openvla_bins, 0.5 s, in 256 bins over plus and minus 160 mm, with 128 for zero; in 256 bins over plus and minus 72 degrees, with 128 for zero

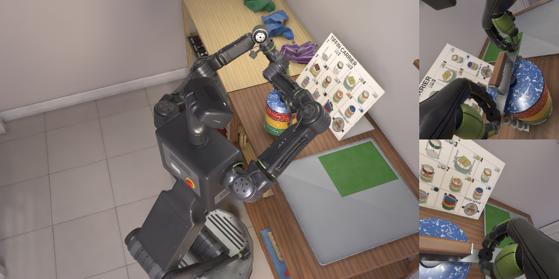R 352 -138 1647, 3 60 80, 99 8 -9, 20, tips 16 30 124, 24 64 125, 6 66 125, -9 40 59, -21 40 54. L 300 -271 1752, 4 60 80, -86 -38 33, 20, tips 15 -29 124, 24 -65 125, 6 -63 124, -10 -42 56, -22 -41 51. Base. Camera 2286, -4 -60 -80

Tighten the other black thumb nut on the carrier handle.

127 128 128 127 107 101 71 128 118 131 129 134 129 128 135 130 128 128 130 128 128 128 128 128 128 128 128 128 13 128 129 128 128 128 128 128 128 128 128 128 128 128 128 128 128 128 128
